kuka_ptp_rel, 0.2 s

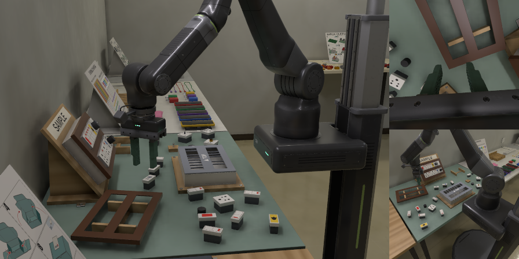R joints -32 49 79 0 52 -26, 557 231 139, -1 0 -100, 85 -53 0, 41. Torso joints 506. Base. Camera 552 1292 544, -11 -95 -29, -99 12 -1

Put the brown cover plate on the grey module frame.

PTP_REL {A1 -1.32, A2 4.88, A3 -10.46, A4 -0.40, A5 5.70, A6 -8.43}
GRIP(37.7)
